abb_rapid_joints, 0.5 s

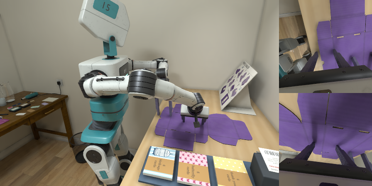R joints 105 34 -127 88 -33 35 -64, 536 -51 19, 11 65 -75, -99 16 0, 91. L joints 87 21 -89 113 -97 90 -8, 374 30 18, 8 -2 -100, 98 -17 9, 66. Torso joints 390. Base. Camera 383 -880 498, -17 92 -35, 99 16 -4
T_ROB_R: MoveAbsJ [105.5,33.6,-127.1,87.8,-32.8,34.5,-63.5], vmax, fine, tool0;
T_ROB_R: g_MoveTo 90.7;
T_ROB_L: MoveAbsJ [86.9,21.1,-88.9,113.3,-97.3,90.4,-8.0], vmax, fine, tool0;
T_ROB_L: g_MoveTo 66.2;
Set_torso [390.1];
Set_base [0.0,0.0,0.0];

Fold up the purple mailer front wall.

T_ROB_R: MoveAbsJ [104.0,32.3,-127.9,86.7,-33.5,33.8,-63.7], vmax, fine, tool0;
T_ROB_R: g_MoveTo 91.0;
T_ROB_L: MoveAbsJ [87.6,20.3,-88.2,109.1,-96.5,90.7,-11.4], vmax, fine, tool0;
T_ROB_L: g_MoveTo 62.2;
Set_torso [389.0];
Set_base [-0.1,0.0,0.0];
